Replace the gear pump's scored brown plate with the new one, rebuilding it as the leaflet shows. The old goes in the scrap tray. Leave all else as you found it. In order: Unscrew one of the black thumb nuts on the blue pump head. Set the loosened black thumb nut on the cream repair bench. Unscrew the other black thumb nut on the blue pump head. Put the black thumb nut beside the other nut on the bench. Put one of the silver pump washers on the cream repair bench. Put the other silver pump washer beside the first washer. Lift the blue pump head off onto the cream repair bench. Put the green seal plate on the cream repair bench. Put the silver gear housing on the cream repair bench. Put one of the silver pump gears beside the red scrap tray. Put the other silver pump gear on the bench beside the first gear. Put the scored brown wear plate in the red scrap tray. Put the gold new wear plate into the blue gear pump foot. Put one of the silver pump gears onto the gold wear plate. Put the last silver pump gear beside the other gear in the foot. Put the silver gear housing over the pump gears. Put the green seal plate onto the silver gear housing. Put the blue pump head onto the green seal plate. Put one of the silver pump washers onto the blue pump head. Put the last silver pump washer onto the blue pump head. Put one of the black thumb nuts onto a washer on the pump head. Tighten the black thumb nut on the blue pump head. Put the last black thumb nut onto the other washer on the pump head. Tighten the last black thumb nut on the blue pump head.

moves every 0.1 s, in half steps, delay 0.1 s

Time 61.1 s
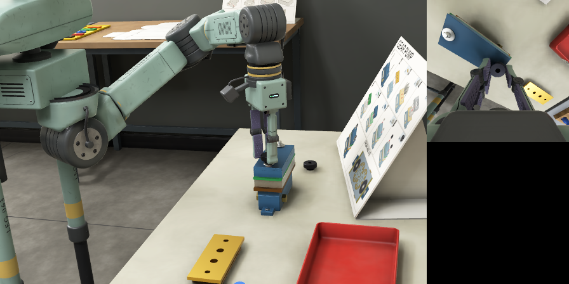C520 R520607528500600500540500409028e484565608

R502502501500388500500e499500502
R502502501499386502500e499500502
R500502503500384500500e500504503
R500502503500384500500e499500502
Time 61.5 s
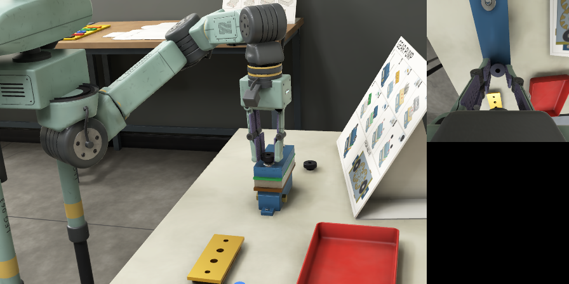C520 R520607528500600500594500467028e484564608

R500502503500384500500e500502500
R499502502500386500500e497498500
R499500502500388500500e500500500
R499500502500388500500e502502501
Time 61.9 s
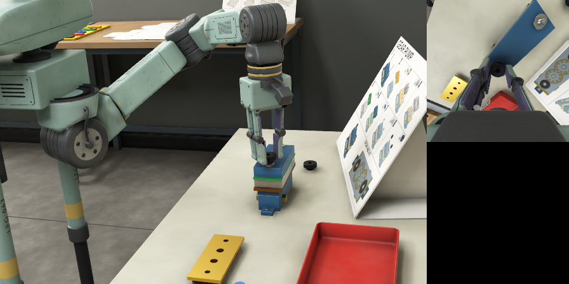C520 R520607528500600500583500555028e483564608

R499502502499384502500e500498500
R499502502499386502500e500502500
R499502502500386500500e498498499
R499502502500386503500e501502498
